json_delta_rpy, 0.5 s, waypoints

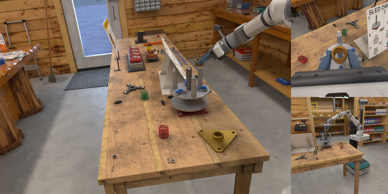R 61 -732 271, 62 -53 -57, -65 -76 0, 41. Base. Camera 585 226 638, -22 -87 -45, -95 29 -9

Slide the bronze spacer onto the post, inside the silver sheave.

{"arm": {"position": {"x": 37.6, "y": -30.3, "z": -11.8}, "rotation": {"roll": 0.1, "pitch": 0.0, "yaw": -0.6}, "grip": 0.29}}
